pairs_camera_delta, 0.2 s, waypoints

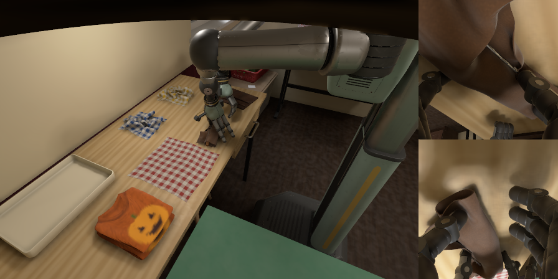R 76 -129 1155, 9 93 35, 93 5 -36, 45, tips 0 -32 145, 23 30 147, 0 30 147, -23 31 147. L 31 -57 1074, 14 65 75, -56 -57 60, 66, tips 0 42 145, 23 -98 133, 0 -42 147, -23 -99 132. Base. Camera 1446, 1 -77 -64

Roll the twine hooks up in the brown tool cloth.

R: position x=+0 y=+1 z=+2 rotation rx=+0.0 ry=+0.3 rz=-0.2 grip=+3 thumb thumb_x=+0 thumb_y=-3 thumb_z=+0 index index_x=+0 index_y=+0 index_z=+0 middle middle_x=+0 middle_y=+0 middle_z=+0 ring ring_x=+0 ring_y=-1 ring_z=+0 | L: position x=+0 y=+2 z=-1 rotation rx=-0.1 ry=+0.0 rz=-0.1 grip=-3 thumb thumb_x=+0 thumb_y=-3 thumb_z=+0 index index_x=+0 index_y=-3 index_z=-3 middle middle_x=+0 middle_y=+1 middle_z=+0 ring ring_x=+0 ring_y=-1 ring_z=-1
